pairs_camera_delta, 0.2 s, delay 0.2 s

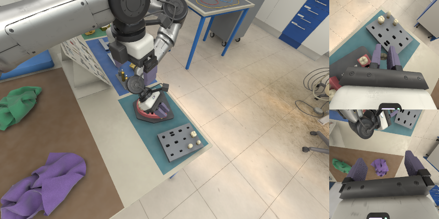R -79 -109 401, -5 51 86, 80 53 -28, 94. L -5 14 658, 66 65 37, -39 72 -57, 18. Base. Camera 676, 13 -56 -82

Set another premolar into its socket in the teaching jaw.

R: position x=+0 y=+0 z=+0 | L: position x=-46 y=-30 z=+43 rotation rx=+3.0 ry=-11.6 rz=-17.3 grip=-18
